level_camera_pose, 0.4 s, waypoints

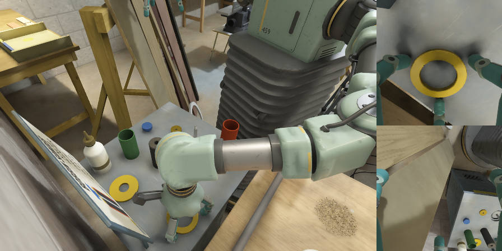R -106 217 862, 0 100 0, 48 0 -88, 142, tips 0 -82 147, 71 41 147, -71 41 147. L -8 509 193, 1 100 -1, -62 1 78, 89, tips 0 53 147, 45 -26 147, -45 -26 147. Base. Camera 523, 1 71 71, 100 -1 0
R473554466500600500548500412142t500500500i500500500m500500500 L498627298501600499438501578089t500500500i500500500m500500500 B500500500

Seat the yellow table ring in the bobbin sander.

L498628298501600499438501578076t500494500i495503500m506503500
